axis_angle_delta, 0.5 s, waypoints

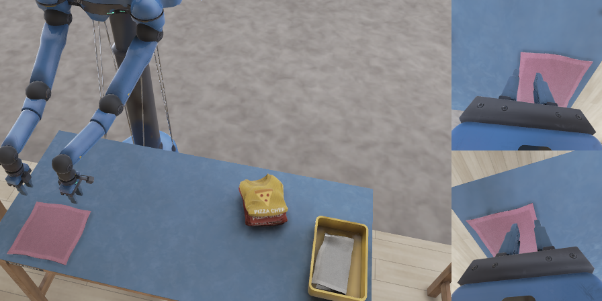R 724 -152 147, 0 0 -100, -100 2 0, 32. L 709 72 146, 0 0 -100, 100 -1 0, 32. Base. Camera 1563 908 1691, -63 -15 -77, -24 97 1

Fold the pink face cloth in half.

right position: 0.0 -0.1 -12.4
left position: 0.0 0.0 -12.3
base: 0.0 0.0 0.0
